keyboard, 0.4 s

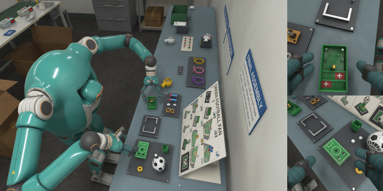R -110 784 455, 51 77 39, 60 1 -80, 68, tips 0 -43 146, 12 42 146, -12 42 146. L 0 879 826, -1 86 -51, -100 0 3, 74, tips 0 46 145, 12 -45 147, -12 -45 147. Base. Camera 936, -4 72 70, 100 6 0

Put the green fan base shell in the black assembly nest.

L> d1 f27
